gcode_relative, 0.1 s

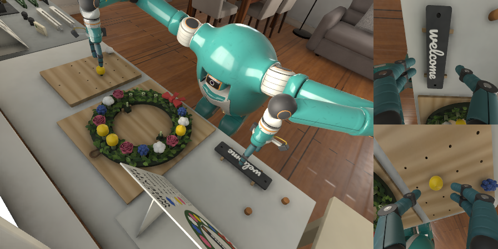R 469 -427 870, 0 1 -100, -32 -95 -1, 59, tips 0 -39 146, 12 37 146, -12 37 146. L 339 319 844, -1 0 -100, 100 2 -1, 80, tips 0 49 146, 12 -48 147, -12 -48 147. Base. Camera 855 368 1413, -57 -37 -74, -68 71 16

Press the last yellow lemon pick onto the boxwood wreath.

T1 G91 G1 X0.0 Y0.0 Z0.0 A0.0 B0.0 C0.0 S58.8
T2 G91 G1 X0.0 Y0.0 Z0.0 A0.0 B0.0 C0.0 S80.0
